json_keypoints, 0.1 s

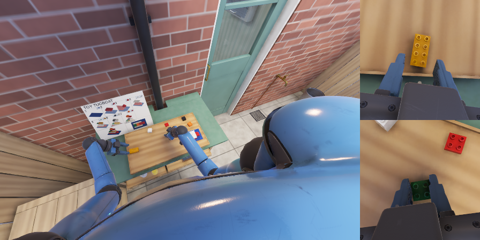R 515 -87 61, 48 32 -82, 55 -83 0, 31. L 492 216 87, -6 -56 -83, -99 10 0, 48. Base. Camera 96 -25 897, 50 -20 -84, -37 -93 0
{"right": {"points": [457.2, -124.7, 159.0, 501.1, -65.4, 61.0, 529.1, -107.8, 61.0]}, "left": {"points": [499.6, 283.0, 186.4, 458.6, 219.5, 87.2, 526.2, 212.4, 87.1]}, "base": [0.0, 0.0, 0.000]}

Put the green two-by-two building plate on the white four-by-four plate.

{"right": {"points": [440.8, -140.3, 175.7, 498.0, -100.1, 77.7, 507.1, -117.9, 77.7]}, "left": {"points": [499.1, 282.9, 186.6, 458.2, 219.4, 87.4, 525.7, 212.3, 87.3]}, "base": [-0.1, 0.1, 0.000]}
